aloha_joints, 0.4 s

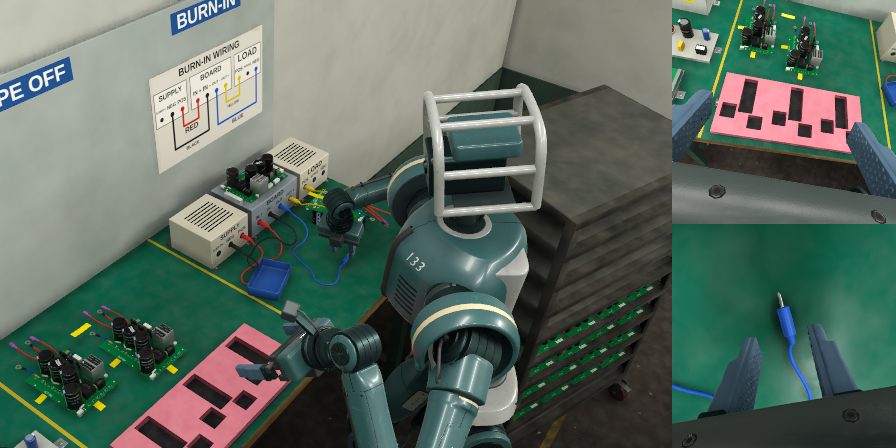R joints -43 58 20 133 44 -102 139, 201 -432 852, -14 -27 -95, -92 40 2, 39. L joints 35 57 6 140 -95 89 18, 385 215 1185, 63 -50 -59, -62 -78 -1, 110. Torso joints 428. Base. Camera 364 1038 2116, -7 -78 -62, -100 4 6
[0.613, 0.988, 0.101, 2.447, -1.665, 1.559, 0.316, 1.00, -0.746, 1.006, 0.355, 2.326, 0.776, -1.783, 2.421, 0.35, 0.428, 0.000, 0.000, 0.000]

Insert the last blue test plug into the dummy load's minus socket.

[0.614, 0.988, 0.100, 2.446, -1.664, 1.560, 0.317, 1.00, -0.735, 0.986, 0.341, 2.331, 0.756, -1.797, 2.480, 0.35, 0.428, 0.000, 0.000, 0.000]
